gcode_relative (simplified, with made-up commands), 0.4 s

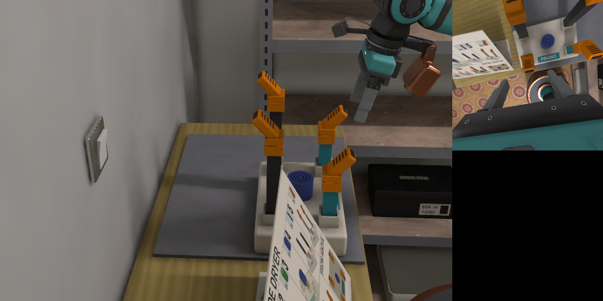R 483 26 349, 25 -6 -97, -23 -97 0, 80. Base. Camera 892 1083 873, -12 -86 -49, -99 15 -2

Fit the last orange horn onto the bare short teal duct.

G91 G1 X-1.7 Y0.6 Z7.6 A0.1 B0.2 C0.0 S79.7
